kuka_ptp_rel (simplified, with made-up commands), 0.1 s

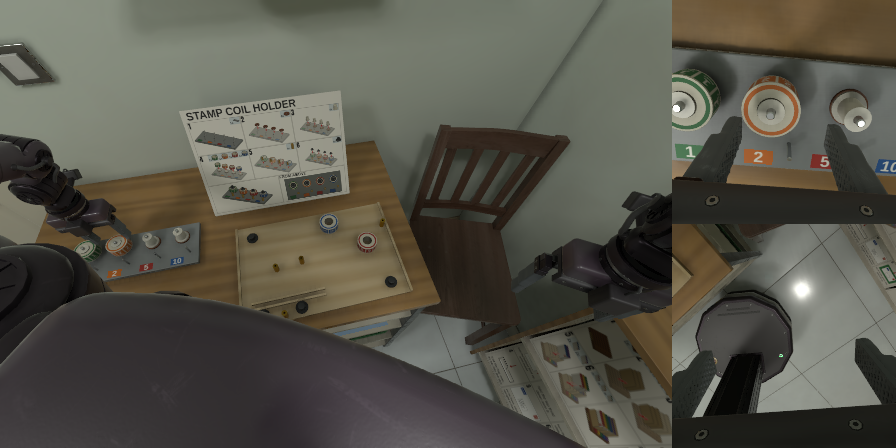R joints -35 129 36 131 -65 19 158, 371 -241 293, 0 0 -100, 0 -100 0, 110. L joints 77 96 -116 66 -54 16 -80, 232 702 86, 0 0 -100, 57 -82 0, 65. Torso joints 849. Base. Head 22 58. Camera 117 29 725, 49 20 -85, 38 -93 0

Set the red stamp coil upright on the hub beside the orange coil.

L: PTP_REL {A1 0.37, A2 1.32, A3 1.54, A4 5.06, A5 -1.00, A6 -3.03, A7 2.73}
